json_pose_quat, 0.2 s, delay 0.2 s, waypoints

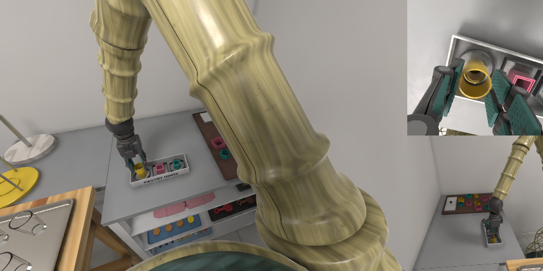R 650 51 924, -1 -1 -100, -10 -100 1, 40. Base. Head -24 41. Camera 127 -34 1479, 69 -31 -66, -41 -91 0
{"arm": {"position": [0.650, 0.051, 0.924], "rotation": [0.003, 0.999, -0.049, -0.006], "gripper": 0.040}, "base": [0.000, 0.000, 0.000], "head": [-0.418, 0.715]}

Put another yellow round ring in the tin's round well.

{"arm": {"position": [0.649, 0.051, 0.921], "gripper": 0.037}, "head": [-0.408, 0.715]}
